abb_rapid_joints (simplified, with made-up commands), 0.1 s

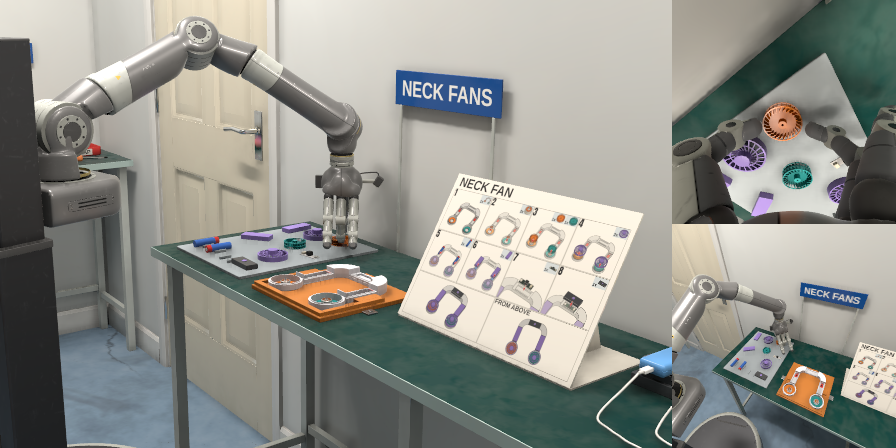R joints 5 59 -39 78 21 66 72, 637 -315 831, 0 0 -100, -79 -61 0, 55, tips 0 -40 164, 30 122 159, 0 38 166, -30 122 159. Torso joints 739. Camera -985 -1645 1378, 75 62 -24, 64 -77 1
MoveAbsJ [5.3,59.1,-38.7,77.8,21.5,66.5,72.3], v10, fine, tool0;
g_MoveTo 54.8;
Set_thumb [0.0,-40.3,163.6];
Set_index [30.3,122.2,159.3];
Set_middle [0.0,37.8,165.5];
Set_ring [-30.3,122.2,159.2];
Set_torso [739.5];

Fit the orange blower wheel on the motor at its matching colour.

MoveAbsJ [5.4,59.5,-38.5,77.8,22.0,65.8,72.4], v40, fine, tool0;
g_MoveTo 55.1;
Set_thumb [0.0,-40.5,163.6];
Set_index [30.3,125.3,156.3];
Set_middle [0.0,38.2,165.6];
Set_ring [-30.3,125.3,156.2];
